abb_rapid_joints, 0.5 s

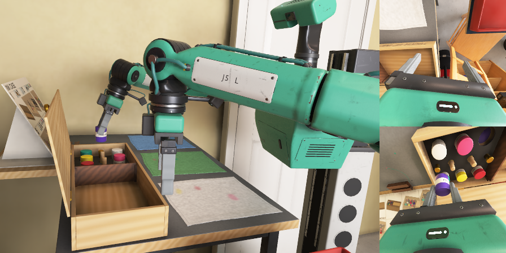R joints 89 24 -79 87 71 -86 49, 711 -66 128, 37 8 -93, -22 98 0, 35. L joints 104 69 -92 108 98 -99 40, 526 399 150, 0 0 -100, 0 100 0, 110. Torso joints 553. Base. Camera 565 925 351, -15 -97 -20, -99 14 6
T_ROB_R: MoveAbsJ [88.7,24.3,-79.2,86.7,71.4,-85.5,48.6], vmax, fine, tool0;
T_ROB_R: g_MoveTo 35.0;
T_ROB_L: MoveAbsJ [103.5,69.0,-91.5,108.1,98.1,-98.9,39.7], vmax, fine, tool0;
T_ROB_L: g_MoveTo 110.0;
Set_torso [553.1];
Set_base [0.0,0.0,0.0];

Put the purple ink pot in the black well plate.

T_ROB_R: MoveAbsJ [88.6,18.0,-79.1,92.9,69.7,-89.6,60.2], vmax, fine, tool0;
T_ROB_R: g_MoveTo 29.1;
T_ROB_L: MoveAbsJ [103.5,68.9,-91.6,108.1,98.0,-98.8,39.7], vmax, fine, tool0;
